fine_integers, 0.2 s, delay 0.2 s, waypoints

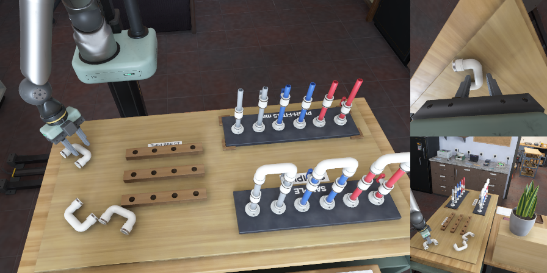R 500 -6 40, 17 20 -97, -77 64 0, 36. Base. Camera 1077 370 803, -60 2 -80, 8 100 -4
50002,-648,4010,-12321,26255,1625,3612,0,0,0

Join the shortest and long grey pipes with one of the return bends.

50008,-540,2853,-12489,26162,1619,3612,1,-23,0
